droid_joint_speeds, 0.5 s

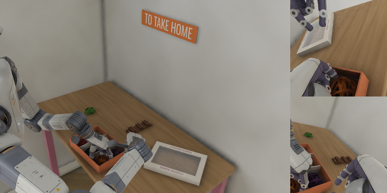R joints 60 48 -74 95 117 -44 -40, 521 -81 128, -15 40 -91, 40 86 31, 5, tips 15 32 125, 15 62 125, 7 43 74, -10 40 66, -22 39 59. L joints 13 15 -46 118 5 -82 32, 424 -5 25, -3 -7 -100, -93 36 0, 41, tips 15 -9 124, 15 -85 126, 6 -44 66, -10 -42 59, -21 -41 53. Torso joints 679. Base. Camera 288 -907 905, 30 81 -51, 94 -33 3

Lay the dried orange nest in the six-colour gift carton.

[0.00, 0.00, 0.00, 0.00, 0.00, 0.00, 0.00, 0.94, 0.000, 0.000, 0.000, 0.000, 0.000, 0.000, 0.000, 0.000, 0.000, 0.000, 0.000, 0.000, 0.000, 0.000, 0.000, -0.01, 0.00, 0.00, -0.01, -0.01, 0.02, 0.00, 0.57, 0.001, 0.012, 0.000, 0.000, -0.011, 0.000, 0.000, 0.000, 0.000, 0.000, 0.000, 0.000, 0.000, 0.000, 0.000, 0.000, 0.000, 0.000, 0.000]
